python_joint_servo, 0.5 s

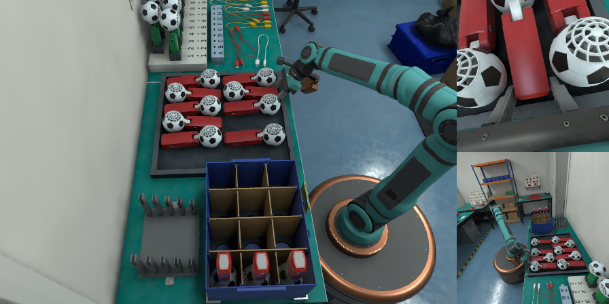R joints 57 -8 121 35 55 101, 446 -396 29, 54 5 -84, 8 -100 -1, 54. Base. Camera 596 547 1014, 2 -55 -83, -100 -4 0
arm.servo_j([0.993, -0.139, 2.118, 0.617, 0.967, 1.765])
arm.gripper.move(0.054)
base.move(0.000, 0.000, 0.000)

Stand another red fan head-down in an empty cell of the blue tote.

arm.servo_j([1.065, -0.191, 2.125, 0.787, 1.000, 1.620])
arm.gripper.move(0.038)
